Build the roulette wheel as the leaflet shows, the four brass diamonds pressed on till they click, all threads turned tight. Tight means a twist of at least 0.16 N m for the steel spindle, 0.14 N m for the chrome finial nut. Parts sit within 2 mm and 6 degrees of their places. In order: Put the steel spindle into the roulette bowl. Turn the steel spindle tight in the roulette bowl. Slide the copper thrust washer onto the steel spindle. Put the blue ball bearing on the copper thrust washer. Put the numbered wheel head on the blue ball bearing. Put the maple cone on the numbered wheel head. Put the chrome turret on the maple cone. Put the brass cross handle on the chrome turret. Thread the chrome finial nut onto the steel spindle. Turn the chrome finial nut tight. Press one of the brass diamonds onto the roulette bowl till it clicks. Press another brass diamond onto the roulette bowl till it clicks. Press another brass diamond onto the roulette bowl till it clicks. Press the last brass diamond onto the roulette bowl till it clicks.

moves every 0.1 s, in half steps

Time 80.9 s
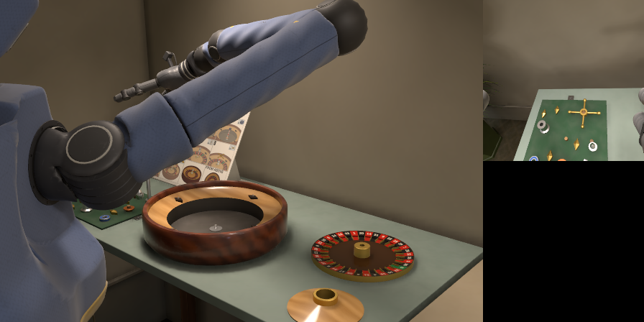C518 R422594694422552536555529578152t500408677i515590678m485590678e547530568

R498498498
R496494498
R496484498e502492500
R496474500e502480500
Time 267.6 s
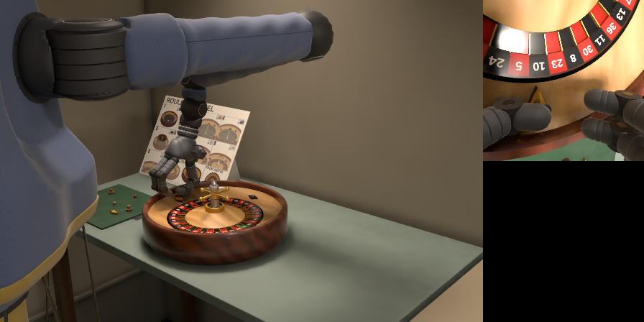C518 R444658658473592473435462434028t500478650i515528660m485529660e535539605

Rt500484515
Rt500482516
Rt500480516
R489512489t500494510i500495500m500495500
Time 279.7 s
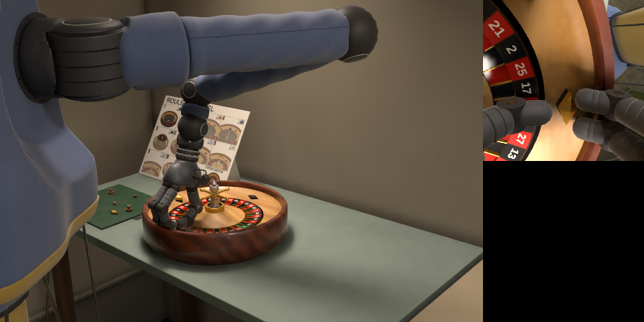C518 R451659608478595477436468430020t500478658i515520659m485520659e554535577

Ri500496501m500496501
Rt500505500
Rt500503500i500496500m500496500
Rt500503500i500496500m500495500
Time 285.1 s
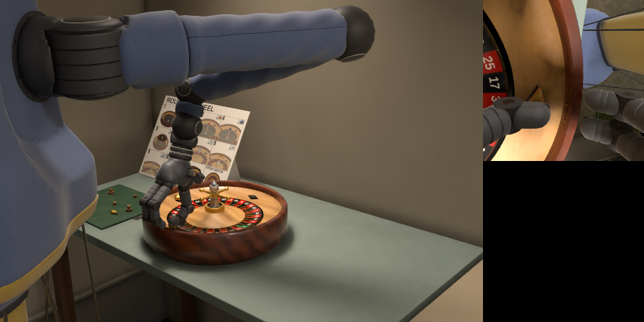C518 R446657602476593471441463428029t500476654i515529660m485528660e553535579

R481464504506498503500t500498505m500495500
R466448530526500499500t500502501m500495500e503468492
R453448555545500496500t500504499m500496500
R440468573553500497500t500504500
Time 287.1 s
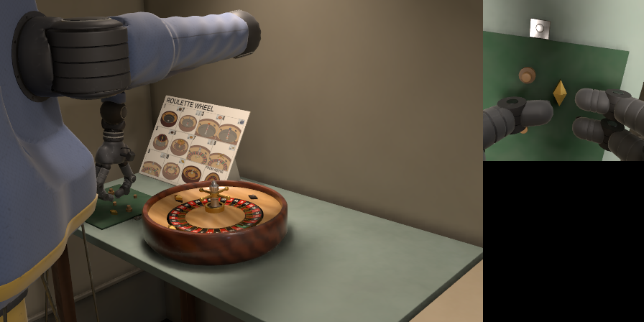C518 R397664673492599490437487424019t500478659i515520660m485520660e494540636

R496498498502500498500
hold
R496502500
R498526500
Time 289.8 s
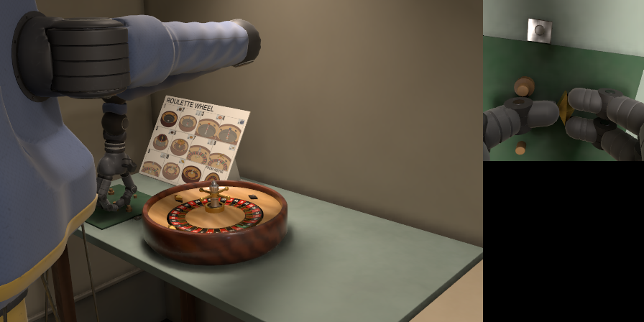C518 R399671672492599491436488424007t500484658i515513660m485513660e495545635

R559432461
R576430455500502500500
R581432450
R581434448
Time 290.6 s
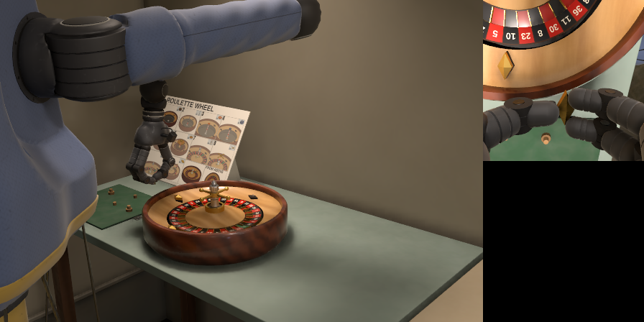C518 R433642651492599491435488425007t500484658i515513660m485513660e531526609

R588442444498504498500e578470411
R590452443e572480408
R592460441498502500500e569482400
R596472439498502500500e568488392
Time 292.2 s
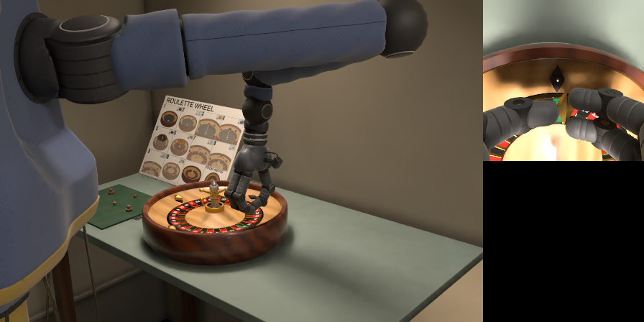C518 R500650611491599492430488429007t500484658i515513660m485513660e568527538

hold
R511518491498500502500e502524486
R522538487496498503500e504530482
R520536488e504520486
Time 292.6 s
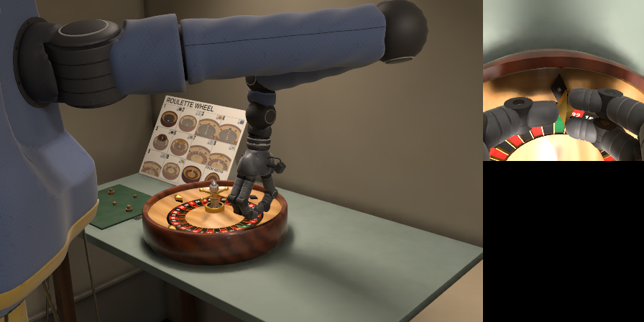C518 R503655609490599490431486429007t500484658i515513660m485513660e569531536

R509522495
R500518496500500500500
R499512496
R498506498
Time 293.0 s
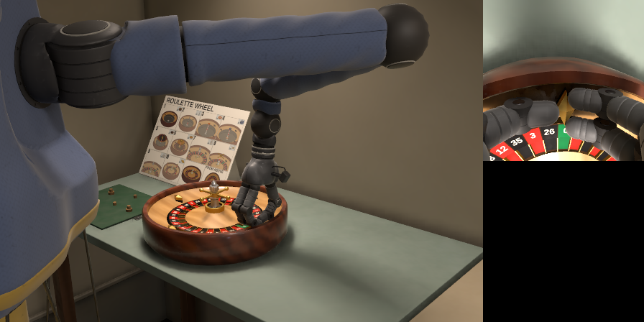C518 R505659609490599489431485429007t500484658i515513660m485513660e569532536

R498500498
hold
hold
Rt500502500
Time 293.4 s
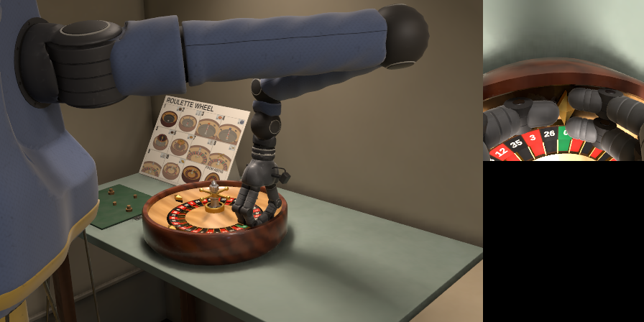C518 R505660609490599489431485429007t500484658i515513660m485513660e569532536

Rt500501500i500499500m500499500
Rt500499500i500501500m500501500
Rt500498500i500502500m500502500
Rt500496500i500504500m500504500
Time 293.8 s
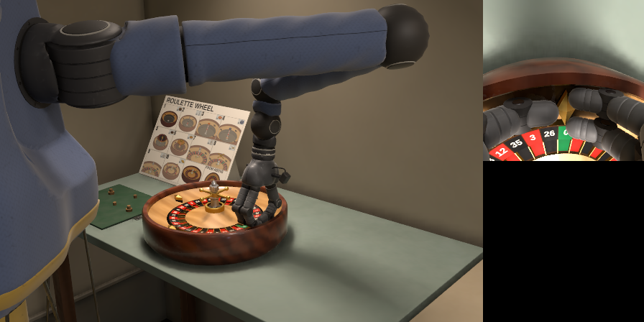C518 R505660609490599489431485429008t500483659i515514660m485514660e569532536

Rt500495500i500505500m500505500
Ri500505500m500505500
hold
hold
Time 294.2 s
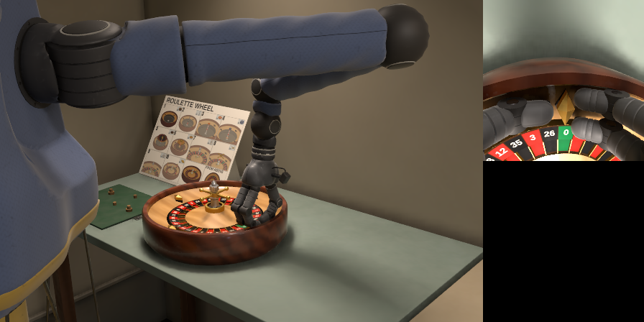C518 R505660609490599489431485429018t500479658i515520660m485519660e569532536

hold
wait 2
R498476500491500507500t500493500i500507500m500508500
R498458500484500514500t500491500i500509499m500509499
R487462490482500518500
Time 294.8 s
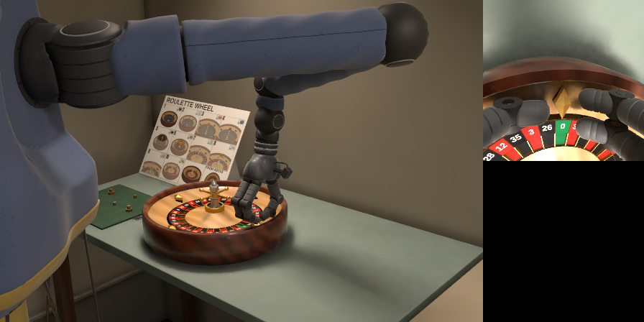C518 R505656609484597484432477430029t500473658i515525660m485525660e568531537

R477478477481500520500i500504500m500503500
R475492475482500516500t500499500
R477502477486500512500
R486510486493500507500
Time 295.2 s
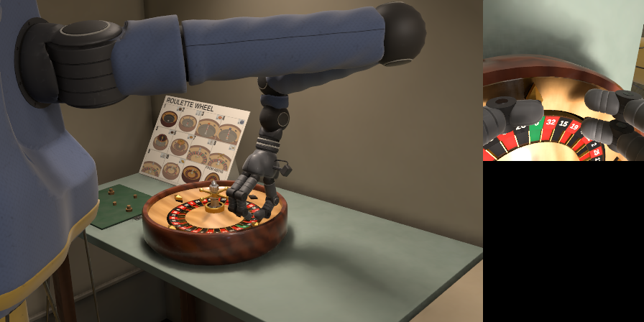C518 R500653604474593473436462434036t500470658i515529660m485528660e568531539

R495516493e499504506
R498518498e499502508
R497522496
R495528493t500497504
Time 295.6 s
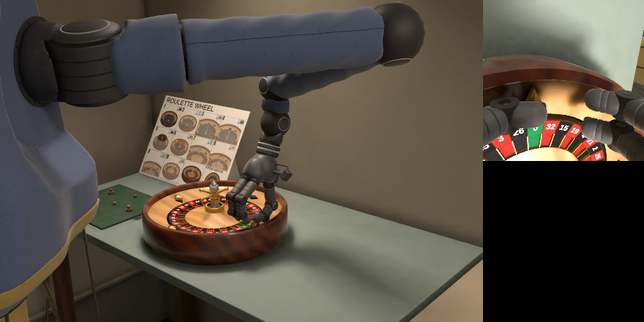C518 R500656604472592472436461434032t500474653i515529660m485528660e568532540

R495530493t500494507
R493528491t500492510
R491526489t500489512
Rt500486513
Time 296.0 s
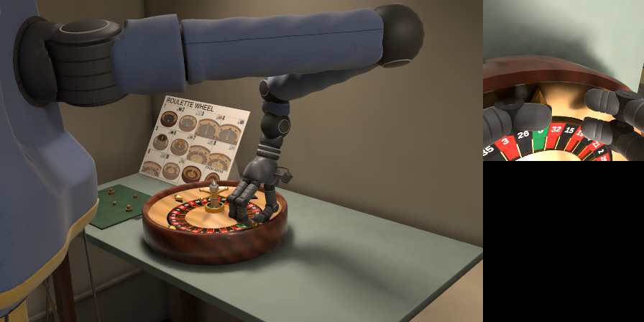C518 R500658604473592473436462434028t500478650i515529660m485528660e568532540

R490524487t500484515
Rt500482516
Rt500480517
R490520487t500489513i500496500m500496500
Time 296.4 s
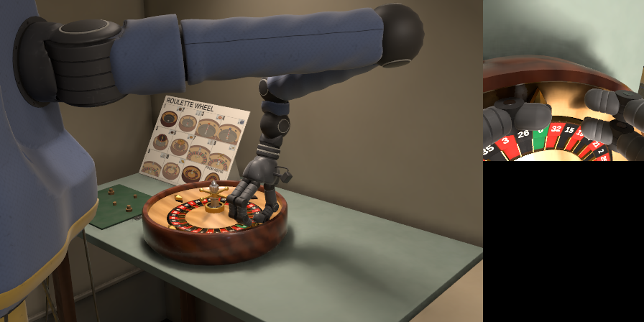C518 R500657604473593473435462434028t500478651i515529660m485528660e568532540

R490496487t500495509i500495500m500495500
R489466489493496505500t500497507i500495500m500495500
R482428496496476503500t500500503i500495500m500495500e491468525
R472398511498452502500t500505499i500496500m500496500e485444557
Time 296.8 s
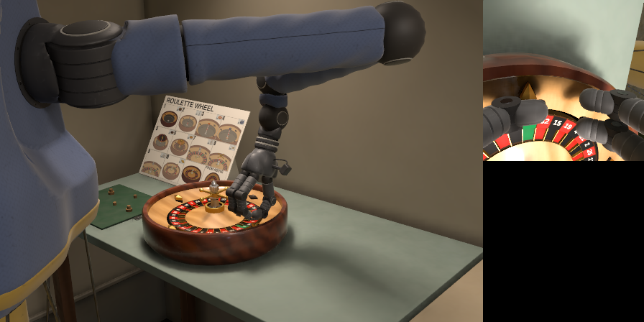C518 R499652603473592471438460432028t500474660i515524660m485523660e568529541

R448402528500436498500t500502498i500498499m500498499e467438603
R426422541502428496500t500501500i500498500m500499500e451438631
R413448550502428498500t500502499i500497499m500497499
R411470551504432499500t500509496i500492497m500492497
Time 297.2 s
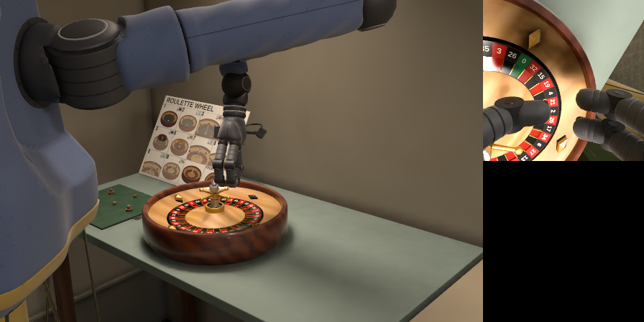C518 R485633611493593464483463409021t500477658i515520660m485520660e558516566

R407486553506438501500t500502499i500499499m500499499
R403496554506442501500t500499501i500502501m500502501
R398504556506444501500e410482624
R396512558506444503500e403486617
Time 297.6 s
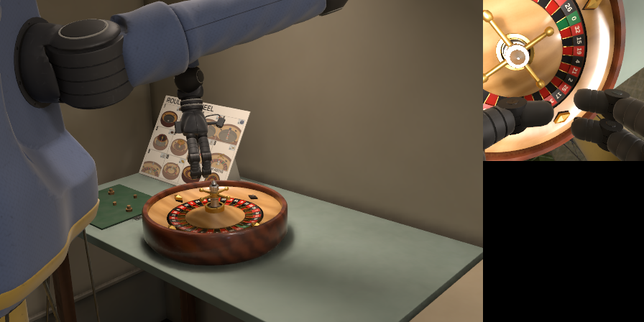C518 R465632624509594468526467409018t500479658i515519659m485519659e539510596

R396516558508442503500e404496605
R396518558507440505500e404500595
R396520556507438507500e403502585
R398520558507436507500
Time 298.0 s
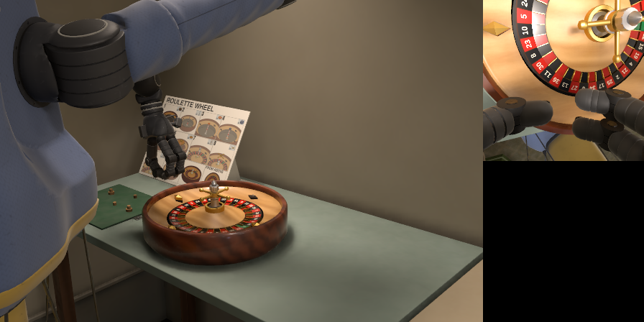C518 R445636636518596477561471426019t500478658i515520660m485520660e516509619

R400520556507436507500
R404520555507438509500e411492553
R407522553505440509500e416488546
R407522553505442509500e410484541
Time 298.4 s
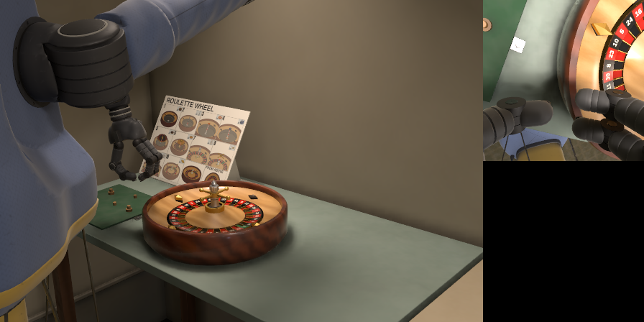C518 R421642650521597492592477468019t500478658i515520660m485520660e494508633

R406526555503442508500e407474537
R404526557503440508500e411488533
R404528559503440508500e424514531
R404532559501444508500e436530528
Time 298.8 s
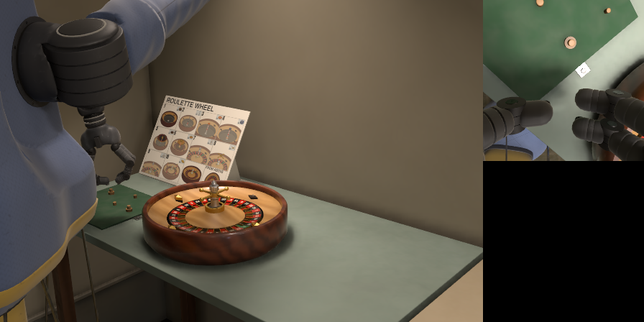C518 R399648663518598501598482512019t500478658i515520660m485520660e472505641

R406534559499446508500e440544527
R404536559499448506500e434546526
R404536559501452506500e427536523
R406536557501456504500
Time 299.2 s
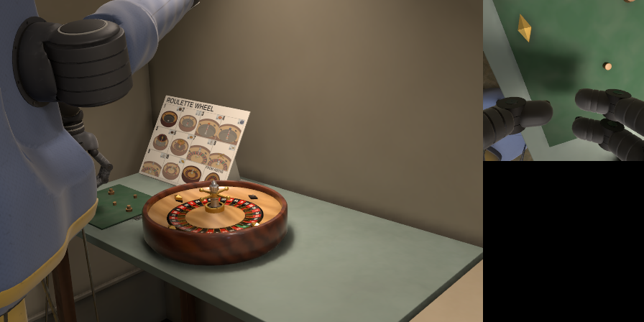C518 R381656675513599505588486546019t500478658i515520660m485520660e455513647

R415536554501460504500
R430530544501470504500
R454520531502482502500
R478508515502492500500
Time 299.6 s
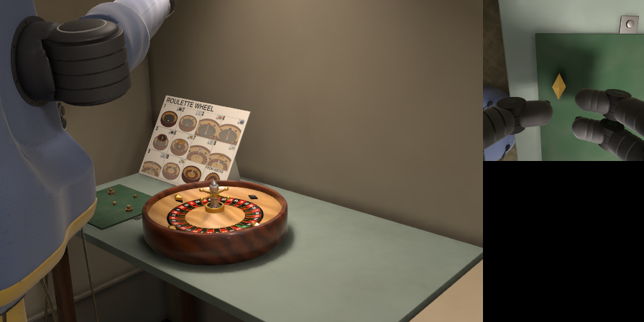C518 R362664686510599507572488568019t500478658i515520660m485520660e440519650

hold
R502498500502500502500
hold
hold
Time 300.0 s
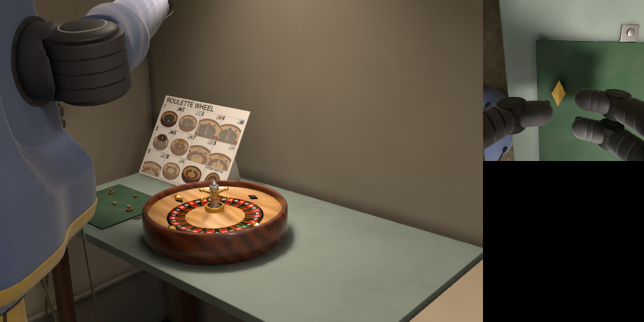C518 R362664687509599508571488569019t500478658i515520660m485520660e440519650

hold
R496502498
R494526497
R495550495
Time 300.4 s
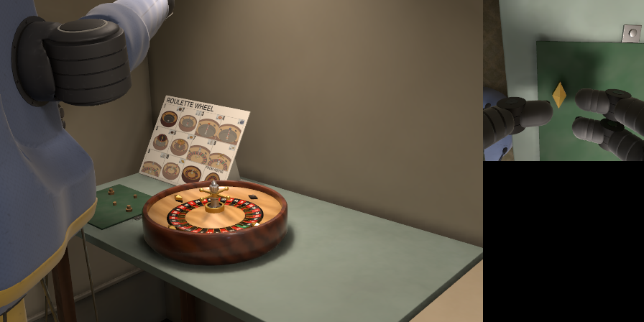C518 R361667687509599508571488569019t500478658i515520660m485520660e439521650

R497550496
R498536500
R498518498
hold
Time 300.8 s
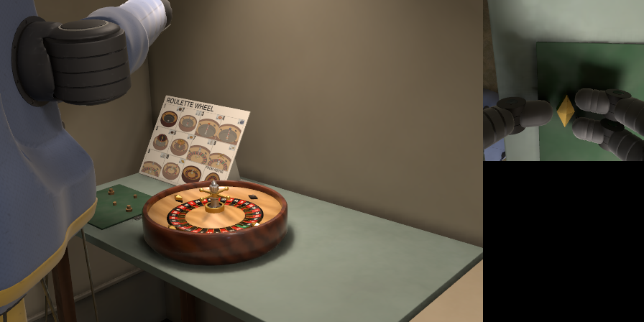C518 R361676686509599508571488569019t500478658i515520660m485520660e438527651

hold
hold
R502498500t500505500i500496500m500496500
Ri500495500m500495500
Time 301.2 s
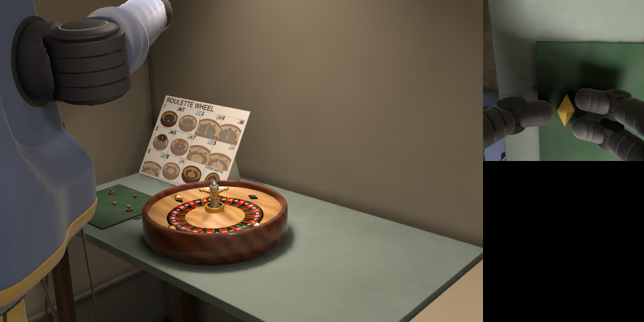C518 R361675686509599508571488569018t500479658i515519660m485519660e438527651

R502498498t500505500
Rt500503500i500495500m500495500
R498498498t500503500i500495500m500495500
Rt500503500i500495500m500495500
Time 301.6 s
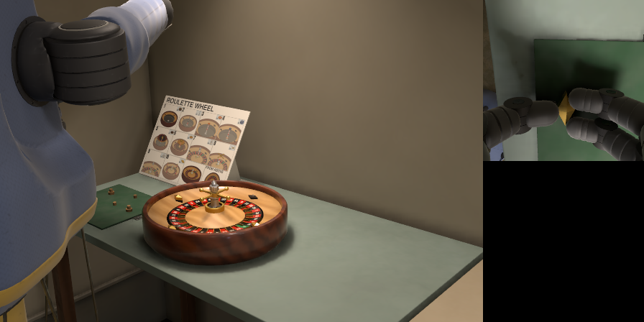C518 R362675686509599508571488569008t500484658i515514660m485514660e438527651

Rt500499500i500500499m500499500
Rt500501499i500499499m500498499
Rt500502498i500498498m500498498
hold
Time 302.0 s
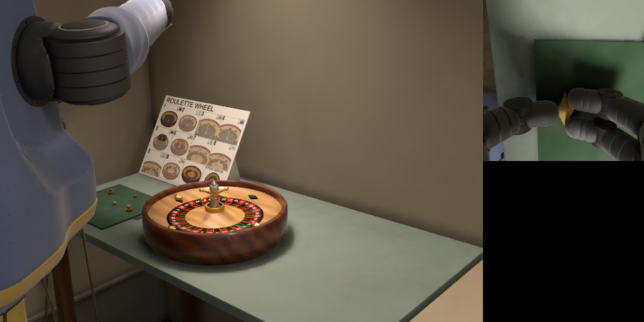C518 R362675686509599508571488569007t500484658i515513660m485513660e438527651

Rt500503499i500497499m500497498
hold
hold
R498482498
R498464498
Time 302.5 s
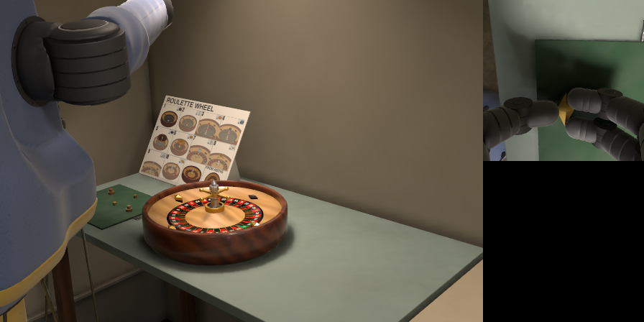C518 R362674686509599508571488569007t500484658i515513660m485513660e438526651

R498444500
R498432498
R498436500
R498450498
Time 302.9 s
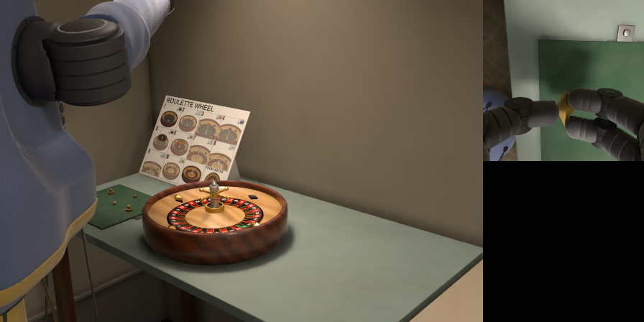C518 R361660686508599508571488569007t500484658i515513660m485513660e441517650

R498472498
hold
R498498500
hold
